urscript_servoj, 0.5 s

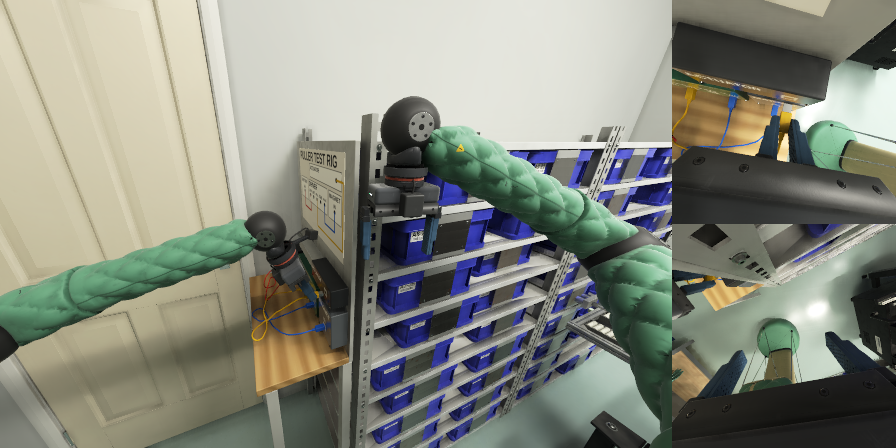R joints 94 49 -57 130 -63 115 -93, 510 -189 1268, 0 0 -100, 0 -100 0, 110. L joints 82 37 -72 121 88 -78 6, 643 -29 1090, 10 -43 -90, -98 -21 0, 14. Torso joints 656. Camera 155 -16 1456, 93 -15 -34, -16 -99 0
servoj([1.6483, 0.8578, -0.9969, 2.2629, -1.1026, 2.0076, -1.6174]) # right
rq_move(0) # right
servoj([1.4355, 0.6438, -1.2573, 2.1179, 1.5397, -1.3638, 0.0966]) # left
rq_move(223) # left
set_torso([0.656])

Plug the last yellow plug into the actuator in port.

servoj([1.4490, 0.6201, -1.2740, 2.1020, 1.5358, -1.3552, 0.1072]) # left
rq_move(255) # left
